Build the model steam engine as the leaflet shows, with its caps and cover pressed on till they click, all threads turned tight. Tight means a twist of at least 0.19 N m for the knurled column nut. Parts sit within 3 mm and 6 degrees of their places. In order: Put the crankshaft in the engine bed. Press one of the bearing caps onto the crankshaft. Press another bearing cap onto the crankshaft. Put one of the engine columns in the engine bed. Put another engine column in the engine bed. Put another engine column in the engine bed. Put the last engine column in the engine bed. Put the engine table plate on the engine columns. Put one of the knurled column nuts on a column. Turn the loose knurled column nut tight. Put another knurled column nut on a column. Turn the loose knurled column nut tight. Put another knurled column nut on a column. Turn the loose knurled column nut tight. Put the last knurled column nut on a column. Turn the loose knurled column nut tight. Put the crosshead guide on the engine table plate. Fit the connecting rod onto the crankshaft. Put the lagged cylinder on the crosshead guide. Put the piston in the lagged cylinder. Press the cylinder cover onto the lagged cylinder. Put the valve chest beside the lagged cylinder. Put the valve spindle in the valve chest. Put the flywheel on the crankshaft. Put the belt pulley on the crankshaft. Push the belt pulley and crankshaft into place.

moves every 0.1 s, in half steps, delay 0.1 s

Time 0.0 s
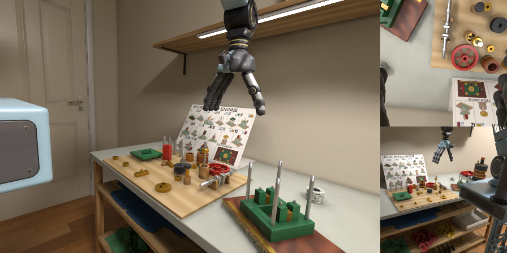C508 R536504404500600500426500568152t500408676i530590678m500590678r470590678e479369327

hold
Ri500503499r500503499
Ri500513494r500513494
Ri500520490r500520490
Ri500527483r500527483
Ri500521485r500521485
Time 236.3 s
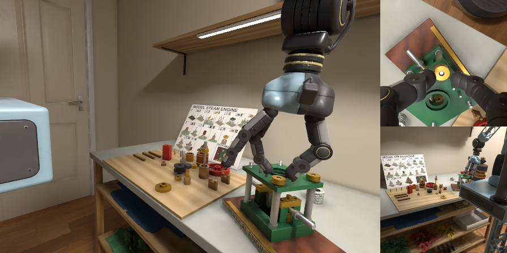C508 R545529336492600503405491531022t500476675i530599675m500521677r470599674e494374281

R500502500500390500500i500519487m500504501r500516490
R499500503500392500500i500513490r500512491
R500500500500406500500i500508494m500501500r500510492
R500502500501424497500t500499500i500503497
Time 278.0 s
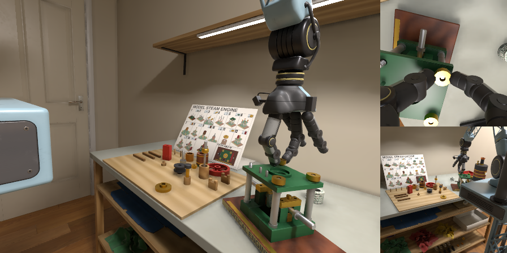C508 R560532364504600503593496535019t500477676i530626655m500518677r470624657e493376321

R497500499498598501500
R497500499498598501500
R497500499498598501500
R498500501498598501500
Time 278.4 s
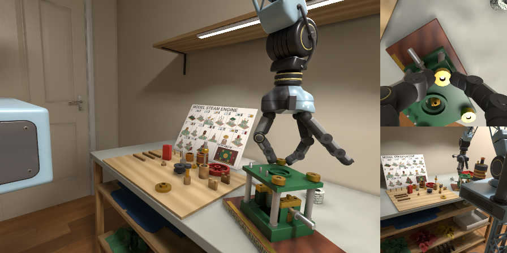C508 R560532364504600499593496464019t500477676i530626655m500518677r470624657e488376332

R498500501500598500500
R498500501500600500500e483508542
R498500501498602501500
R498500501498602501500
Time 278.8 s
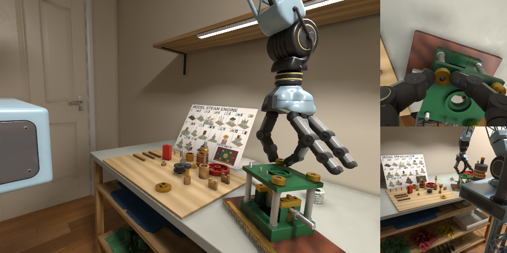C508 R560532363502600496544496410019t500477676i530626655m500518677r470624657e484377341

R498500501500602500500
R498500501500602500500
R500500500500602500500
R501500502498602501500e488514538
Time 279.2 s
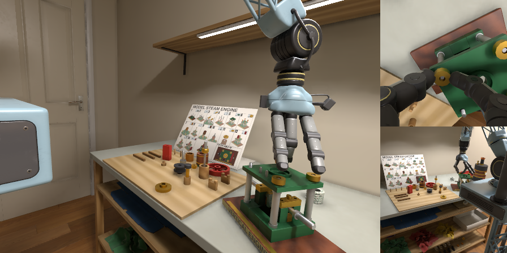C508 R560532363499600496469496405019t500476676i530626655m500518677r470624657e481380351

R501498502500602500500
R500498500500598500500
R501498502500588500500
R501498502500566500500
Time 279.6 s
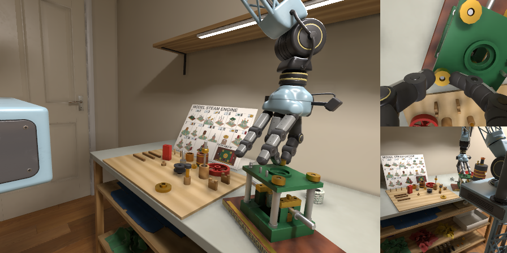C508 R560532363496600498413496451019t500476676i530626655m500518677r470624657e478383359

R500498500500534500500
hold
hold
Rt500501500m500486495
